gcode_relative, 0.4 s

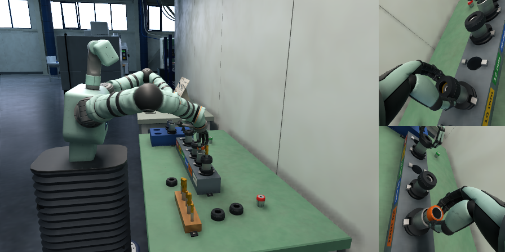R 532 -180 158, 0 0 -100, 63 78 0, 23, tips 14 20 104, 20 58 105, 5 54 105. L 527 110 149, 0 0 -100, -85 52 0, 43, tips 13 -13 105, 20 -69 106, 5 -69 105. Camera 239 -1313 576, 19 95 -26, 98 -20 1

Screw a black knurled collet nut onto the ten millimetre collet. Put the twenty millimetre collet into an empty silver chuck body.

T1 G91 G1 X0.0 Y-0.1 Z-11.2 A0.0 B0.0 C0.0 S8.7
T1 M100 (thumb) -0.2 -2.1 1.0
T1 M100 (index) -0.3 1.2 0.6
T1 M100 (middle) 0.1 1.6 0.4
T2 G91 G1 X-0.5 Y0.2 Z-3.5 A0.0 B0.1 C-14.3 S27.7
T2 M100 (thumb) 0.1 -2.7 -1.2
T2 M100 (index) -0.1 0.8 0.0
T2 M100 (middle) -0.1 0.9 -0.3
